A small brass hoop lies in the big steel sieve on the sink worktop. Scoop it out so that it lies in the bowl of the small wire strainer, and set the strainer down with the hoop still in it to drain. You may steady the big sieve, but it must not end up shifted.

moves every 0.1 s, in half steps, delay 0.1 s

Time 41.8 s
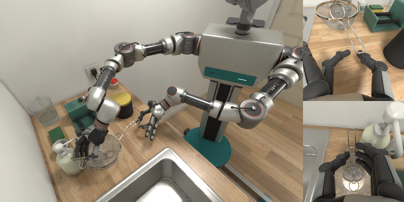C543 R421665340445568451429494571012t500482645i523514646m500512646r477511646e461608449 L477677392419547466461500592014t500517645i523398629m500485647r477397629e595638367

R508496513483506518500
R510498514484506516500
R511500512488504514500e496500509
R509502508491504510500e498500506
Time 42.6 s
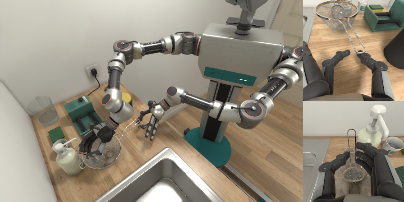C543 R423664344433550446435494576012t500482645i523514646m500512646r477511646e458608455 L477677391419547466461500592014t500517645i523398629m500485647r477397629e595638367

R505500503
R505500503
R505500503
R505500503 L502500501
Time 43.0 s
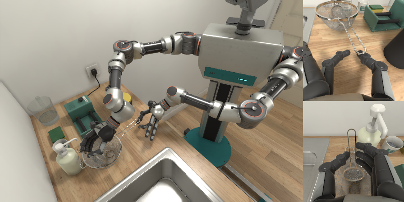C543 R424664345433550446435494576012t500482645i523514646m500512646r477511646e458608456 L477677391419547466461500592014t500517645i523398629m500485647r477397629e595638367

R504500505
R502500504r500488495 L502500501
R502500501t500524489i500488495m500486494r500487494 L502500501
R503500499502498497500t500523489m500487494 L503500502
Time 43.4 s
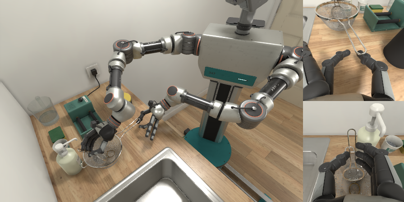C543 R425664346433550446435494576012t500482645i523514646m500512646r477511646e458608456 L477677392419547466461500592014t500517645i523398629m500485647r477397629e595638367

R499500497505496496500t500522490i500489495r500488495
R498500496506498494500i500489496 L502500501
R496498495507498493500 L502500501
R497498493508496491500 L502500501
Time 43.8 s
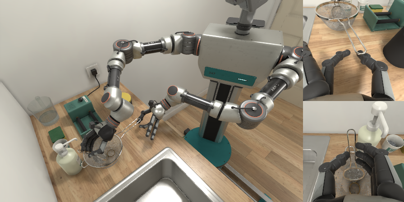C543 R425664345435554446433494574012t500482645i523513646m500512646r477511646e458607456 L478677392419547466461500592014t500517645i523398629m500485647r477397629e595639367

R496500495508496491500 L502500501
R496500495507496493500 L503500502
R498500496503498495500
L500500500
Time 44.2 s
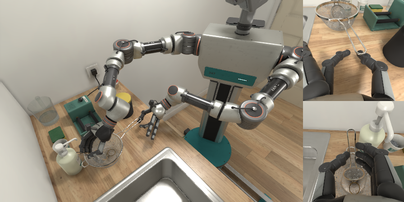C543 R424664344440560448431494572012t500482645i523513646m500512646r477511646e459606455 L478677392419547466461500592014t500517645i523398629m500485647r477397629e595639367

hold
hold
R497502498506498494500
R493504493511498491500 L502500501
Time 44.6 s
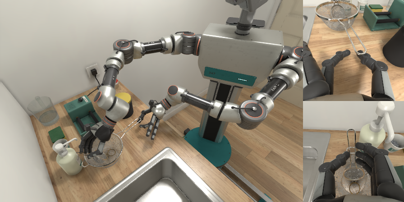C543 R424665344441561448431494572012t500482645i523513646m500512646r477511646e459606455 L478677392419547466461500592014t500517645i523398629m500485647r477397629e595639367

R492504490512498489500
R495504489511498488500 L502500501
R496504492511498488500
R497502493509498490500 L501500503
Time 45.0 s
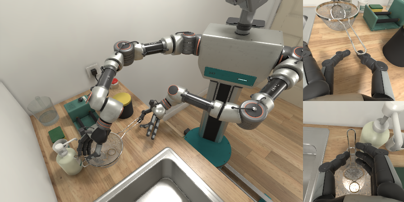C543 R423666342447571453429494571012t500482645i523513646m500512646r477512646e460607451 L478677393419547466461500592014t500517645i523398629m500485647r477397629e595639367

R496502495509498490500
R495504497508498491500 L502500501
R496504495507500493500 L502500501
R498502496507500493500 L502500501
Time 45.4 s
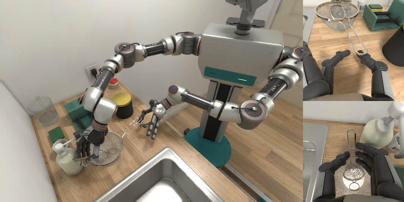C543 R422667341453577457428494569012t500482645i523513646m500512646r477511646e461608447 L479677393419547466461500592014t500517645i523398629m500485647r477397629e595639367

R499502497507500493500 L503500502
R501502498506500494500
R500502500506500494500
R499502502505500496500 L502500501
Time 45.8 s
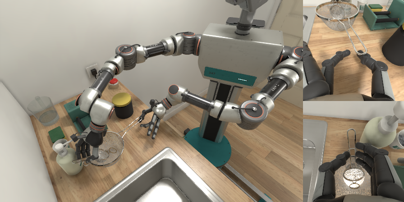C543 R422667340457582462428494569012t500482645i523513646m500512646r477511646e463608444 L479677393419547466461500592014t500517645i523398629m500485647r477397629e595639366

R501502503504500498500
R503502502 L502500501
R502500501501500498500
R500500500
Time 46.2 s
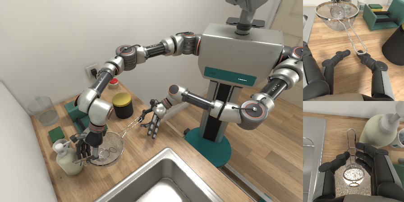C543 R422668341458583464428494569012t500482645i523513646m500512646r477511646e463609443 L479677394419547466461500592014t500517645i523398629m500485647r477397629e595639366

hold
hold
R502502504501502498500
R503504507502502497500
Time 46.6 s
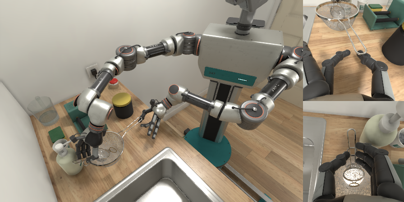C543 R422668341459584464428494569012t500482645i523513646m500512646r477511646e464609442 L479677394419547466461500592014t500517645i523398629m500485647r477397629e595639366

R504504508503502495500
R504506508505502496500
R504508508504502498500
R506506506501504498500
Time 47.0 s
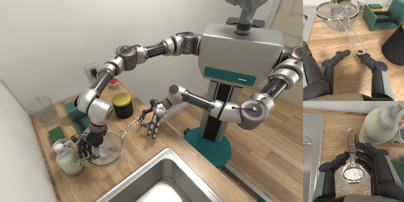C543 R423669343461586467429494570012t500482645i523513646m500512646r477511646e464609442 L479677394419547466461500592014t500517645i523398629m500485647r477397629e595639366

R506506506
R506504509499502502500
R508502510497502505500
R508500513492502509500
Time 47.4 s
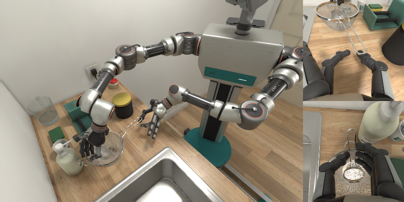C543 R424670344459585467430494571012t500482645i523513646m500512646r477511646e463609444 L479677394419547466461500592014t500517645i523398629m500485647r477397629e595639366

R510496514487502513500e487484534
R513490516484502516500
R518490517483502518500
R516492516483502518500
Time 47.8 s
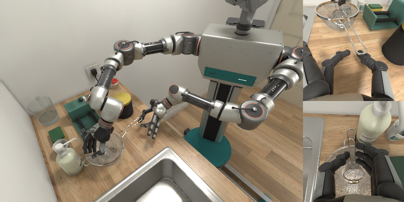C543 R427669347450576459432494573012t500482645i523513646m500512646r477511646e460606451 L479677394419547466461500592014t500517645i523398629m500485647r477397629e595639366

R513492516487502515500
R513492513488502514500
R510494509491502510500
R508496506494502506500
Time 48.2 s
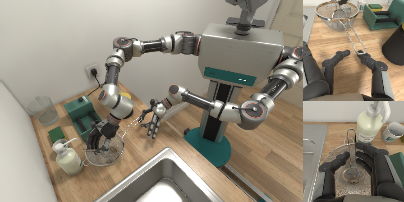C543 R430667350441565452434494575012t500482645i523513646m500512646r477511646e458605457 L479677394419547466461500592014t500517645i523398629m500485647r477397629e595639366

hold
R502500501499500502500
hold
hold
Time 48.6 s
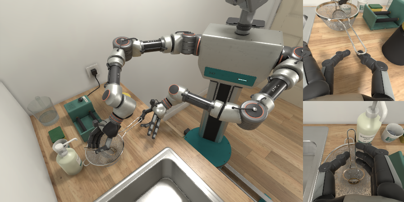C543 R431666351439563451434495575012t500482645i523513646m500512646r477511646e458605458 L479677394419547466461500592014t500517645i523398629m500485647r477397629e595639366

hold
R503502502
R504502505
R502500504 L502500501
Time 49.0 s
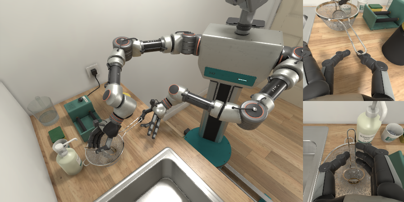C543 R431667351439563451434495575012t500482645i523513646m500512646r477511646e458605458 L479677394419547466461500592014t500517645i523398629m500485647r477397629e595639366

R503500502t500524489r500486494
R503500502501500498500t500523489
R503500502t500522490i500490496m500488495r500487494 L500500500500502500500
R503500502503500499500t500524489i500489496m500487494r500486494 L502500501
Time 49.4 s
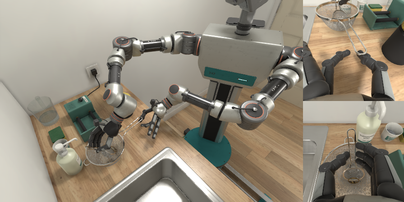C543 R431666352439563451434495575012t500482645i523513646m500512646r477511646e457604459 L480677394419547466462500592014t500517645i523398629m500485647r477397629e595639366

Rt500527487i500487495m500485494r500484493
R500498500501500498500t500522490i500490496m500488495r500487494
R502498501 L501500503
R502498501501500498500 L501500503500502500500
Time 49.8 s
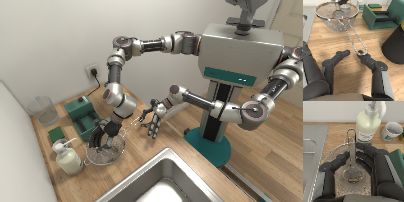C543 R432666352440564452434494575012t500482645i523513646m500512646r477511646e458604459 L480677394418547466462500593014t500517645i523398629m500485647r477397629e596639366

R502498501
R502498501501500498500 L502500501
R503500502502500497500
L502500501500502500500
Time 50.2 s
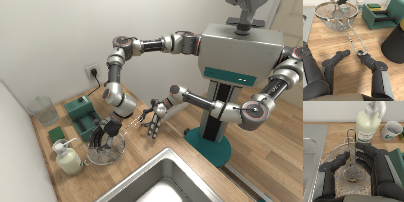C543 R432666352441565453434494575012t500482645i523513646m500512646r477511646e457604459 L480677394418547467463500593014t500517645i523398629m500485647r477397629e596639366

R502498501501500498500
R502498501502500497500 L502498501
R502498501504500498500
R500498500504500498500
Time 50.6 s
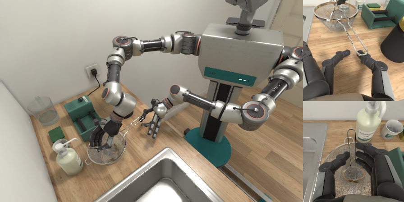C543 R432666353442567454434495575012t500482645i523513646m500512646r477511646e457604459 L480677395418547468464500593014t500517645i523398629m500485647r477397629e596639365

L500500500
hold
hold
R502500501 L502504501500502500500
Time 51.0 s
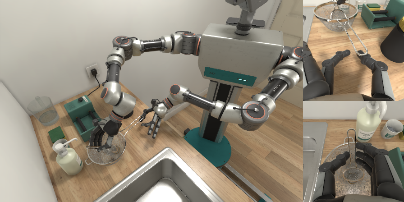C543 R432666353442568455434494575012t500482645i523513646m500512646r477511646e458604459 L480677395418547468464500593014t500517645i523398629m500485647r477397629e596639365

R503500499501498503500 L503506502
R504498501498498506500 L505508503
R505498503497500505500 L507510504500502500500
R504500505495500504500 L507512504
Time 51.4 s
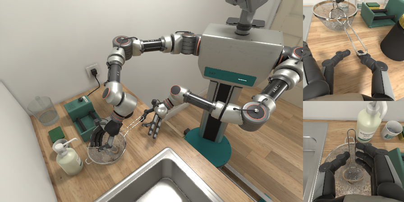C543 R433666353441566454434493574012t500482645i523513646m500512646r477511646e458604459 L481679395417547469465500594014t500517645i523398629m500485647r477397629e597640365

R505500503497500505500 L505512503500502500500
R505498503497500505500 L505512503e502498497
R505498503495500504500 L505510503500502500500e503494495
R503500502495500504500 L505508503e502496497
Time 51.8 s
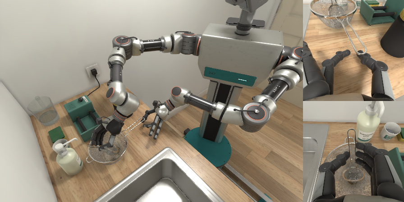C543 R434665353439562452434493575012t500482645i523513646m500512646r477511646e457604460 L482681396417547470466500594014t500517645i523398629m500485647r477397629e598640364

R503500502497500505500 L505508503500502500500e502496497
R502500504 L503506502e502496497
R501500503499500502500 L502504501
hold
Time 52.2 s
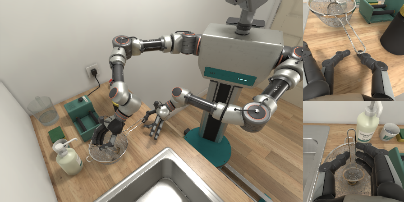C543 R435665354437560450434493575012t500482645i523513646m500512646r477511646e457604461 L483683397416547471467500595014t500517645i523398629m500485647r477397629e598640364

hold
hold
R498494499499502502500
R496490499499504502500
R492490497497506501500
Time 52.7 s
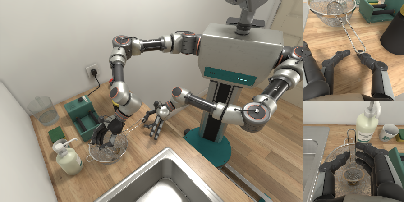C543 R434664354436559450435493575012t500482645i523513646m500512646r477511646e457604461 L483683397416547471467500595014t500517645i523398629m500485647r477397629e598640364

R489492495496508502500
R486496493497508505500
R485498490497508505500
R487500491495508504500
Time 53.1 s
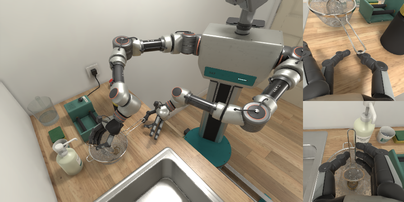C543 R431663353432556453439493579012t500482645i523513646m500512646r477511646e457604459 L483683397417547471467500595014t500517645i523398629m500485647r477397629e598640364

R490502493494506506500
R491502496497506505500
R492504497499506502500
R495506497
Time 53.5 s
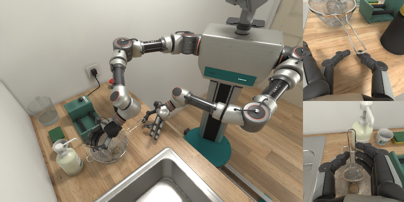C543 R429663352428553454444494582012t500482645i523513646m500512646r477511646e458605456 L483683397417547471467500595014t500517645i523398629m500485647r477397629e598640364

R498506499
R503504502
R507502504
R508500506
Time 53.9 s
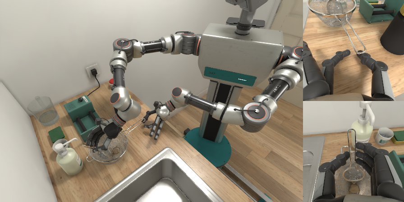C543 R429665352428552455444494583012t500482645i523513646m500512646r477511646e458605455 L483683397416547471467500595014t500517645i523398629m500485647r477397629e598640364

R508502506501500498500e501490503
R508502506502500497500
R510502507
R510504507502500497500
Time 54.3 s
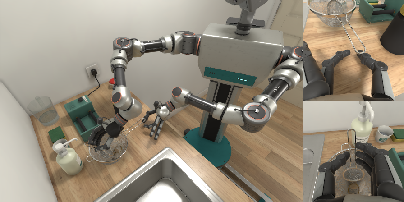C543 R431665353428554455444494583012t500482645i523513646m500512646r477511646e458604456 L483683397416547471467500595014t500517645i523398629m500485647r477397629e598640364

R508504506503500495500
R507502504
R507502504501500498500
hold
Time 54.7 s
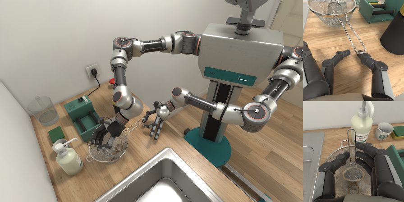C543 R433666354430556456444494583012t500482645i523513646m500512646r477511646e458604457 L483683397416547471467500595014t500517645i523398629m500485647r477397629e598640364

hold
hold
R503500499501500498500
R504500501
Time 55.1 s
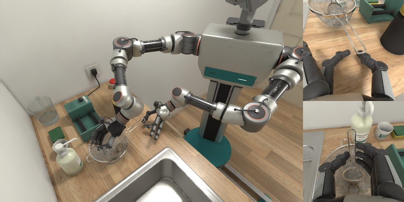C543 R433666354430557456444494583012t500482645i523513646m500512646r477511646e458604457 L483683397416547471467500595014t500517645i523398629m500485647r477397629e598640364

R503500502501502498500
R501502503502504497500
R502502501
R502502501501502498500
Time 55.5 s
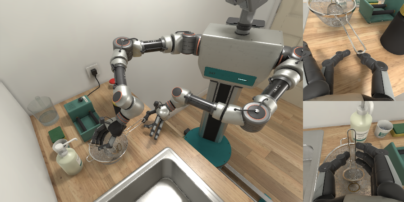C543 R434666355430558458445494584012t500482645i523513646m500512646r477511646e458604456 L483683397416547471467500595014t500517645i523398629m500485647r477397629e598640364

hold
hold
hold
hold
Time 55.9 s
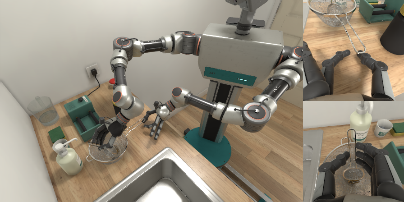C543 R434666355430559459446494584012t500482645i523513646m500512646r477511646e458604456 L483683397416547471467500595014t500517645i523398629m500485647r477397629e598640364

hold
R498502499501500498500
R497502498
R497502498502500497500
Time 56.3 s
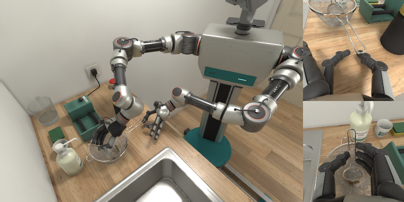C543 R433666355431559459446494584012t500482645i523513646m500512646r477511646e458604456 L483683397416547471467500595014t500517645i523398629m500485647r477397629e598640364

R497502498
hold
hold
hold
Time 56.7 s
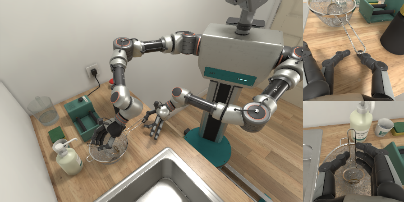C543 R433667354431561460446494584012t500482645i523513646m500512646r477511646e459604456 L483683397416547471467500595014t500517645i523398629m500485647r477397629e598640364

R500502500
hold
hold
R502498501498500503500
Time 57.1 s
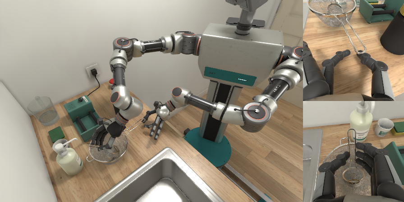C543 R433667354431561460446494584012t500482645i523514646m500512646r477511646e459604455 L483683397416547471467500595014t500517645i523398629m500485647r477397629e598640364

R503494502496500507500
R505492503493500510500
R507494504493500510500
R508496506493500510500
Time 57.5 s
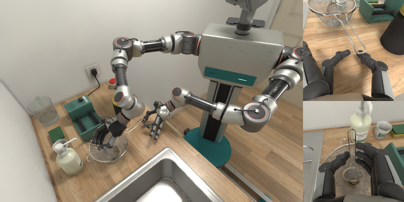C543 R434666355428555457446495584012t500482645i523514646m500512646r477511646e458604456 L483683397416547471467500595014t500517645i523398629m500485647r477397629e598640364

R508498503494500508500
hold
hold
hold
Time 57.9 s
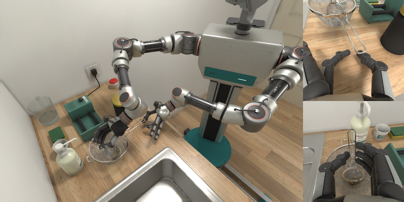C543 R435665355426551456446495584012t500482645i523514646m500512646r477511646e458605457 L483683397416547471467500595014t500517645i523398629m500485647r477397629e598640364

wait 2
R502500501
R503500502
R503500502
hold
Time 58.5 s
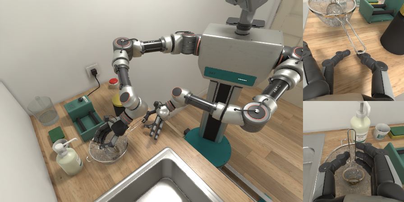C543 R435665356426551456446495584012t500482645i523514646m500512646r477511646e458605457 L483683397416547471467500595014t500517645i523398629m500485647r477397629e598640364

hold
hold
R502500501501500498500
Rm500487494r500488495
hold
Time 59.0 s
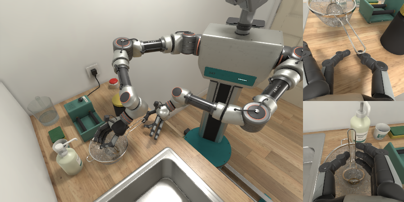C543 R436665356426551456446495584012t500482645i523514646m500512646r477511646e458605457 L483683397416547471467500595014t500517645i523398629m500485647r477397629e598640364

R502502501501500498500
hold
hold
R500500500
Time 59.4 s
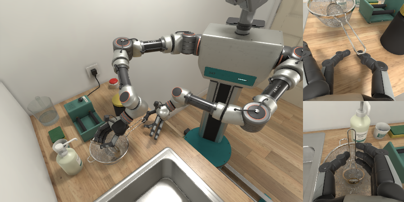C543 R436665356427552456446495584012t500482645i523514646m500512646r477511646e458605457 L483683397416547471467500595014t500517645i523398629m500485647r477397629e598640364

hold
hold
hold
hold
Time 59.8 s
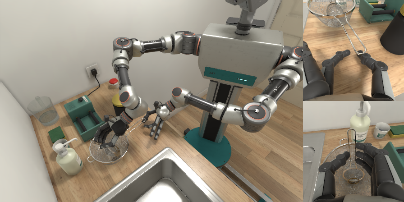C543 R436665356427552456446495584012t500482645i523514646m500512646r477511646e458605457 L483683397416547471467500595014t500517645i523398629m500485647r477397629e598640364

R498498499501500498500
R498498499502500497500
R498498499
hold
hold
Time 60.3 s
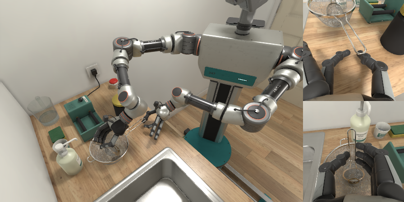C543 R435665356427553457446495584012t500482645i523514646m500512646r477511646e458604457 L483683397416547471467500595014t500517645i523398629m500485647r477397629e598640364

R500500500
hold
hold
hold
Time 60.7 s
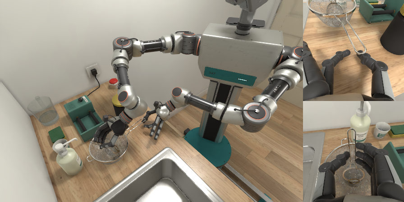C543 R435665356427553457446495584012t500482645i523514646m500512646r477511646e458604457 L483683397416547471467500595014t500517645i523398629m500485647r477397629e598640364

hold
R502500501501500498500
R502502501
R502502501501500498500
R502502501
